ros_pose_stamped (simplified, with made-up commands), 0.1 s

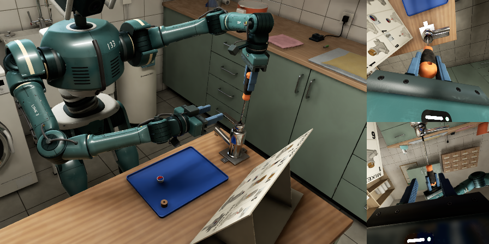R 498 216 256, 2 100 -6, -100 2 0, 50. L 500 371 314, 1 -2 -100, -88 48 -1, 32. Base. Camera 1101 -419 821, -63 53 -57, 62 78 5
right_pose: {position: {x: 0.4976, y: 0.2159, z: 0.2560}, orientation: {x: -0.510, y: 0.518, z: 0.480, w: 0.491}}
right_gripper: {position: 0.0496}
left_pose: {position: {x: 0.4997, y: 0.3713, z: 0.3143}, orientation: {x: 0.511, y: -0.860, z: 0.009, w: 0.002}}
left_gripper: {position: 0.0316}
base: {forward: 0.0000, left: 0.0000, turn_left: 0.000}

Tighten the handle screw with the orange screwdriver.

right_pose: {position: {x: 0.4975, y: 0.2159, z: 0.2560}, orientation: {x: -0.510, y: 0.518, z: 0.480, w: 0.491}}
left_pose: {position: {x: 0.4971, y: 0.3708, z: 0.3143}, orientation: {x: 0.710, y: -0.704, z: 0.008, w: 0.004}}
left_gripper: {position: 0.0277}
